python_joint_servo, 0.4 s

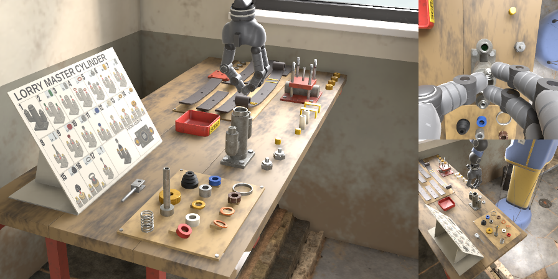R joints 122 30 -124 109 -72 23 5, 713 -184 201, -8 -9 -99, -93 37 4, 0, tips 0 -12 176, 15 12 179, -15 4 175. Torso joints 684. Base. Camera 775 1106 629, 2 -91 -41, -100 -3 2
arm.servo_j([2.122, 0.517, -2.166, 1.898, -1.258, 0.404, 0.082])
arm.gripper.move(0.000)
arm.move_thumb(0.000, -0.012, 0.176)
arm.move_index(0.015, 0.012, 0.179)
arm.move_middle(-0.015, 0.004, 0.175)
torso.move(0.684)
base.move(0.000, 0.000, 0.000)

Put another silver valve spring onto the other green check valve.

arm.servo_j([2.074, 0.550, -2.205, 1.915, -1.232, 0.338, 0.061])
arm.move_thumb(0.000, -0.005, 0.173)
arm.move_index(0.015, 0.001, 0.175)
base.move(0.000, 0.000, 0.001)
